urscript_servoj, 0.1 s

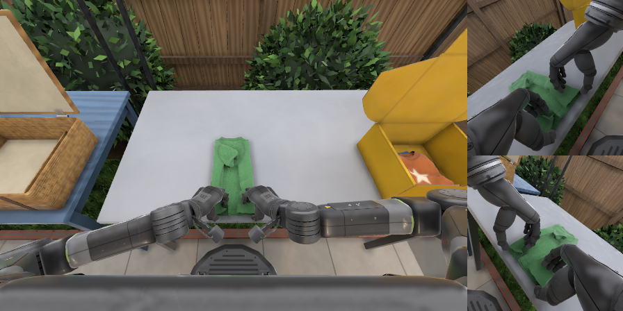R joints 46 47 -98 134 0 -62 83, 271 -53 37, 0 21 -98, 91 41 9, 40, tips 15 19 125, 21 75 126, 4 74 125, -12 75 121, -28 76 109. L joints 18 42 -67 134 4 -65 59, 271 44 36, 0 -20 -98, -91 40 -8, 39, tips 15 -20 124, 21 -74 126, 4 -74 125, -13 -75 122, -28 -76 109. Torso joints 330. Base. Head 0 54. Camera 71 0 630, 57 0 -82, 0 -100 0
servoj([0.8039, 0.8219, -1.7050, 2.3463, 0.0027, -1.0908, 1.4440]) # right
rq_move(149) # right
set_thumb([0.015, 0.019, 0.125]) # right
set_index([0.021, 0.075, 0.126]) # right
set_middle([0.004, 0.074, 0.125]) # right
set_ring([-0.012, 0.075, 0.121]) # right
set_little([-0.028, 0.076, 0.109]) # right
servoj([0.3076, 0.7329, -1.1655, 2.3350, 0.0637, -1.1402, 1.0236]) # left
rq_move(151) # left
set_thumb([0.015, -0.020, 0.124]) # left
set_index([0.021, -0.074, 0.126]) # left
set_middle([0.004, -0.074, 0.125]) # left
set_ring([-0.013, -0.075, 0.122]) # left
set_little([-0.028, -0.076, 0.109]) # left
set_torso([0.330])
set_base([0.000, 0.000, 0.0000])
set_head([0.0015, 0.9494])

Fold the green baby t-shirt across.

servoj([0.7982, 0.8167, -1.7054, 2.3343, -0.0032, -1.0847, 1.4452]) # right
rq_move(150) # right
set_thumb([0.015, 0.020, 0.125]) # right
set_index([0.021, 0.074, 0.126]) # right
servoj([0.3018, 0.7326, -1.1674, 2.3259, 0.0567, -1.1294, 1.0242]) # left
rq_move(150) # left
set_thumb([0.015, -0.019, 0.124]) # left
set_base([0.000, 0.000, 0.0001])
set_head([0.0019, 0.9476])
